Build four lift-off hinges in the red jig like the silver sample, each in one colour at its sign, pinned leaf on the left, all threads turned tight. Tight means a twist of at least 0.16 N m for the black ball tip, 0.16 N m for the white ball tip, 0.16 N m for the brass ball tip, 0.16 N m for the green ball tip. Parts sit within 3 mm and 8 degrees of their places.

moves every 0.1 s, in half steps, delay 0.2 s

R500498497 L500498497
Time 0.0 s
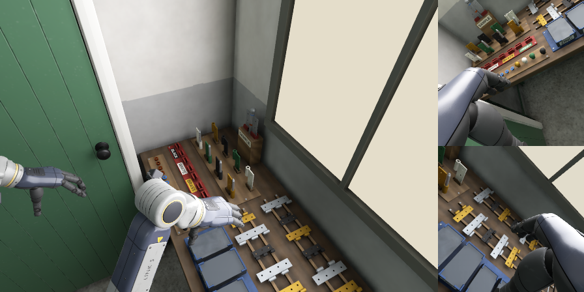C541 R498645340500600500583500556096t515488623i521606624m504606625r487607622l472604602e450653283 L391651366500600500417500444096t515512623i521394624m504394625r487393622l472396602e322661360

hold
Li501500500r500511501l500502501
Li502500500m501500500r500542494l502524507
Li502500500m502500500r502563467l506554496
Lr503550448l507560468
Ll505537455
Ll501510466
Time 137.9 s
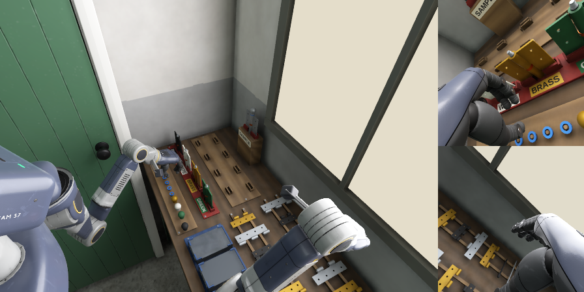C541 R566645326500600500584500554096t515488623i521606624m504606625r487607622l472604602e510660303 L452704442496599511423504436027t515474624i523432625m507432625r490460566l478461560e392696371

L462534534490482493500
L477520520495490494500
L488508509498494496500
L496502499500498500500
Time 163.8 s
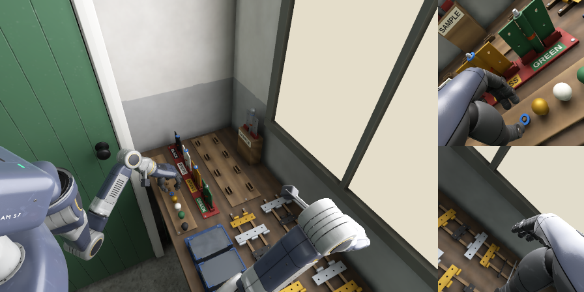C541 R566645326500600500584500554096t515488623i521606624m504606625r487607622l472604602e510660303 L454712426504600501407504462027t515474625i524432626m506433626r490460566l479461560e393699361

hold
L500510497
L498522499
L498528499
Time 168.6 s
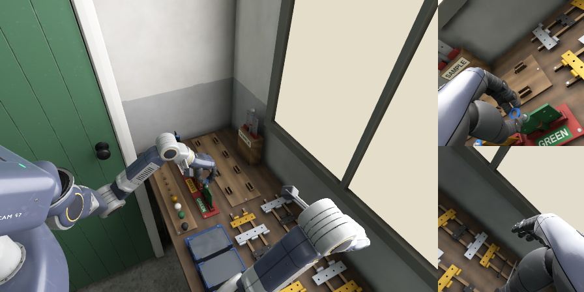C541 R565645326500600500584500554096t515488623i521606624m504606625r487607622l472604602e510660303 L491688417503600502409503458011t515466624i524440626m506441625r490459558l479459552e406685392

L500512497
L498520499
L498524499
L498520499
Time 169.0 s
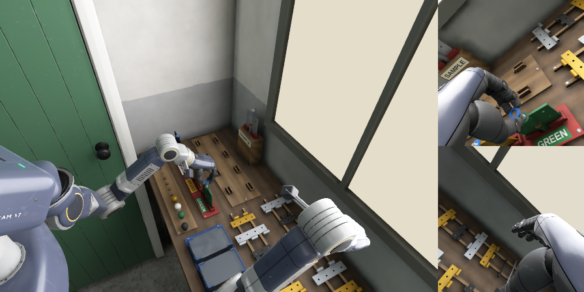C541 R566645326500600500584500554096t515488623i521606624m504606625r487607622l472604602e510660303 L491690417503600502409504458011t515466624i524440626m506441625r490459558l479459552e405687390

L498516499
L500512497
L500510497t500495499i500503499m500502499r500499500
Lt500498500i500501500m500501500
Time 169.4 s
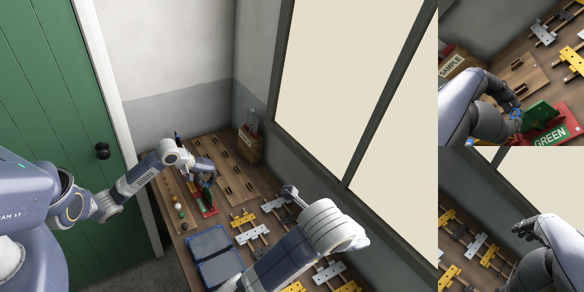C541 R566645326500600500584500554096t515488623i521606624m504606625r487607622l472604602e510660303 L491695417503600502409503458011t515466624i524440626m506441625r490459558l479459552e404689388

L497502498t500501500i500499500m500499500r500501500
Lt500502500i500498500m500498500r500501500
Lt500503500i500496500m500496500
L500498497t500504500i500496500m500495500
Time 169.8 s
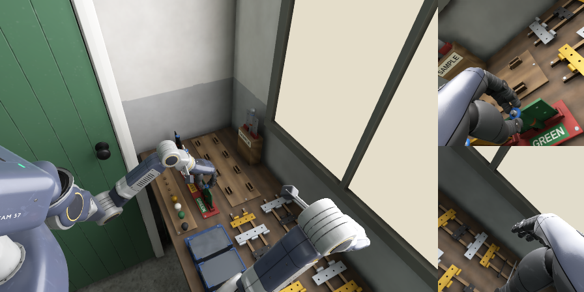C541 R566645326500600500584500554096t515488623i521606624m504606625r487607622l472604602e510660303 L491696417503600502409504458014t514468625i524438626m506439625r490459558l479459552e404689387

Lt500504500i500495500m500495500r500500503l500501503
Li500497500r500501504l500501504
Ll500501503
Lt501501500r500500502l500500502
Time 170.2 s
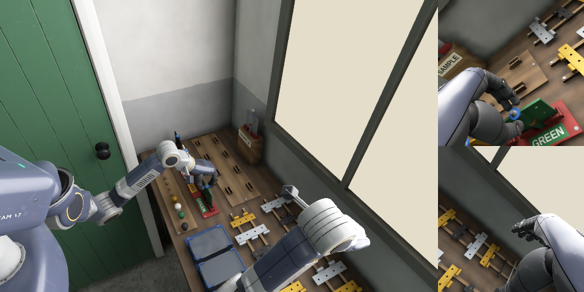C541 R566645326500600500584500554096t515488623i521606624m504606625r487607622l472604602e510660303 L491696417503600502409504458023t514472625i524434626m506434625r490459559l478460554e404689387

Lr500500502l500500502
Lr500500502
Lr500500502l500500502
Lr500500502
Lr500500502
hold
R498490499e500490500 L498490499l501501501e499490504
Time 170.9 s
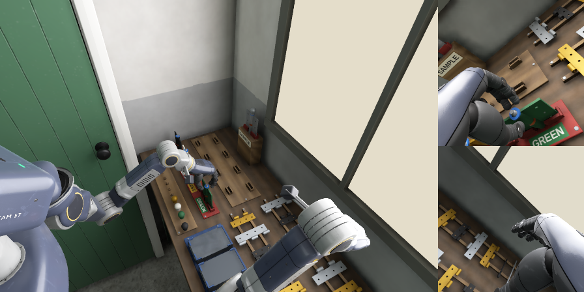C541 R566645326500600500584500554096t515488623i521606624m504606625r487607622l472604602e510660303 L491696417503600502409504458025t515473625i524433626m506433625r490460565l478460559e404689387

R498474499e500476500 L498474499e499474504
R498460496e500462500 L498458499e500460503
R498450496e503452500 L498448496e504454505
R498448496e504450501 L498448496e504454505
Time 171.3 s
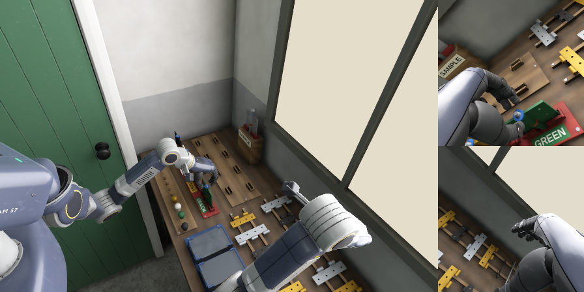C541 R566638326500600500584500554096t515488623i521606624m504606625r487607622l472604602e510655303 L491689417503600502409504458025t515473625i524433626m506433625r490460566l479461560e404684388

R500454497e502454501 L500454497e502456504
R500456497e500458500 L501456498e503456502
R498458499e500458500 L498458499e502458501
R498460499e500460500 L498460499e500460500
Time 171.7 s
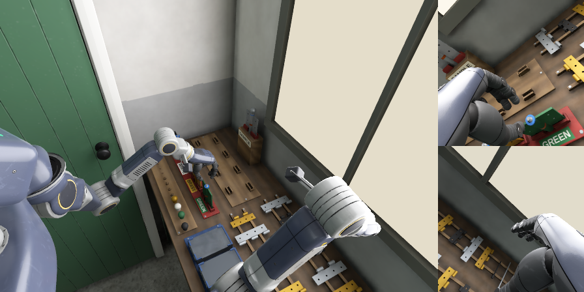C541 R566628326500600500584500554096t515488623i521606624m504606625r487607622l472604602e511645303 L491679417503600502409504458025t515473625i524433626m506433625r490460566l479461560e404674388

R498468496e497468498 L500468497e498462496
R498482496e495480496 L500482497e498474493
hold
hold
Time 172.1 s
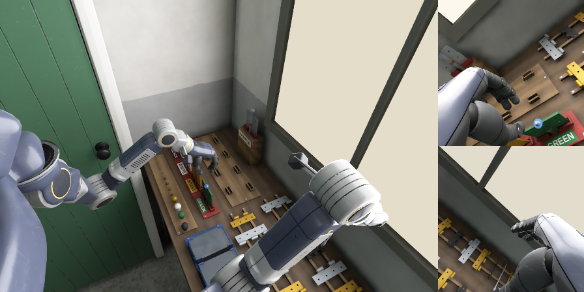C541 R566622326500600500584500554096t515488623i521606624m504606625r487607622l472604602e510638303 L491674417503600502409504458025t515473625i524433626m506433625r490460566l479461560e404667387

hold
L498496499
hold
B505501500
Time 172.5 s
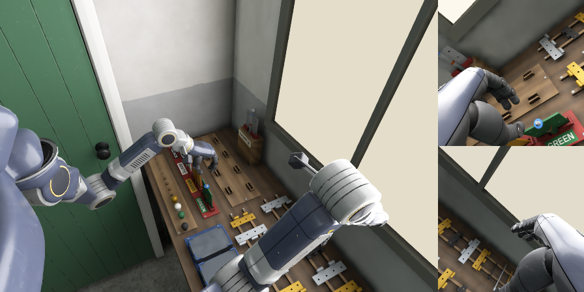C541 R566623326500600500584500554096t515488623i521606624m504606625r487607622l472604602e510638303 L491674417503600502409503458025t515473625i524433626m506433625r490460566l479461560e404667387

B515505500
B528509500
B537511500
B540512500
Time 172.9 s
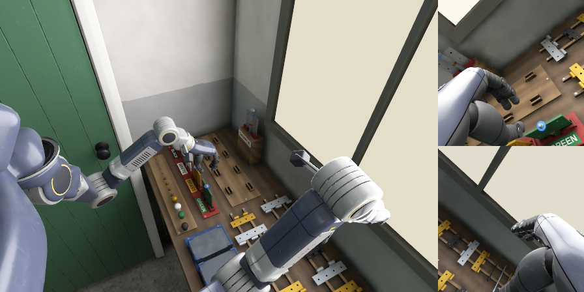C541 R570622331500600500584500554096t515488623i521606624m504606625r487607622l472604602e514638308 L496673422503600503409504458025t515473625i524433626m506433625r490460566l479461560e408667392

B536511501
B526508500
B513504500
hold
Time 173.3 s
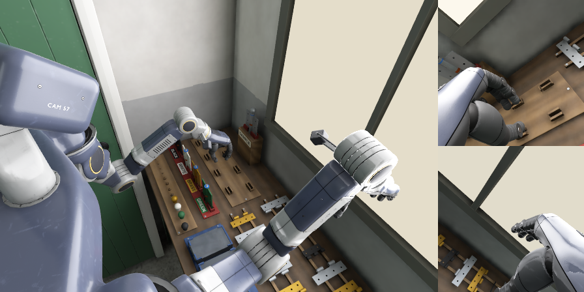C541 R582624345499600499584501554096t515488623i521606624m504606625r487607622l472604602e525638320 L507675436502600501409503458025t515473625i524433626m506433625r490460566l479461560e418667404

hold
hold
hold
hold
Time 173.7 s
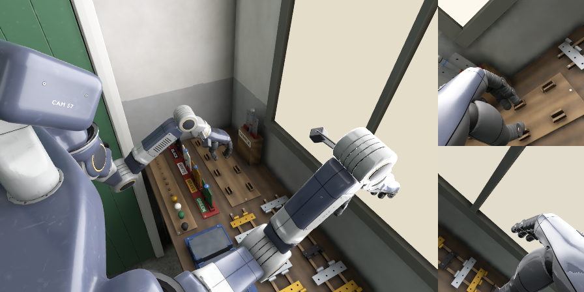C541 R579622343500600500584500554096t515488623i521606624m504606625r487607622l472604602e525638320 L505673433503600502409504458025t515473625i524433626m506433625r490460566l479461560e418667405

hold
hold
hold
hold
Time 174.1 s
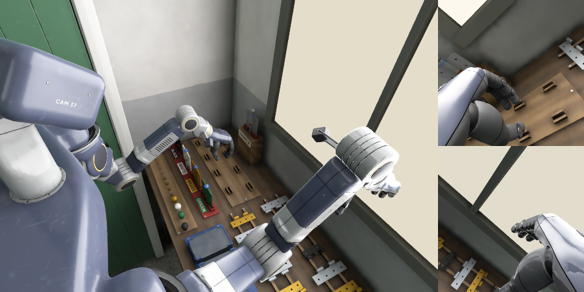C541 R581623344500600500584500554096t515488623i521606624m504606625r487607622l472604602e525638320 L506674435503600502409503458025t515473625i524433626m506433625r490460566l479461560e419667405

hold
Le492488517
Le476474535
L500498500e469462544
